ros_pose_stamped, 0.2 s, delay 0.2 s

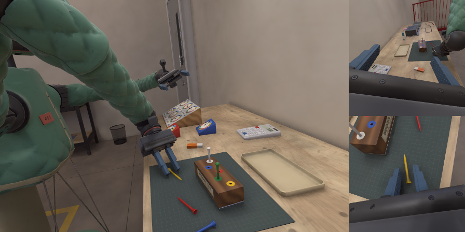R 615 -362 868, 29 -66 -70, -91 -41 1, 26. L 720 -2 1097, 20 -98 -7, -90 -16 -40, 110. Camera 585 -873 1163, 11 96 -25, 98 -15 -13
right_pose: {position: {x: 0.6152, y: -0.3621, z: 0.8682}, orientation: {x: 0.775, y: -0.498, z: 0.325, w: 0.214}}
right_gripper: {position: 0.0260}
left_pose: {position: {x: 0.7201, y: -0.0024, z: 1.0971}, orientation: {x: 0.461, y: -0.569, z: 0.606, w: 0.312}}
left_gripper: {position: 0.1100}

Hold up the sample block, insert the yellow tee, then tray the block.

right_pose: {position: {x: 0.6153, y: -0.3619, z: 0.8688}, orientation: {x: 0.775, y: -0.498, z: 0.325, w: 0.214}}
right_gripper: {position: 0.0000}
left_pose: {position: {x: 0.7203, y: -0.0024, z: 1.0969}, orientation: {x: 0.461, y: -0.569, z: 0.606, w: 0.311}}
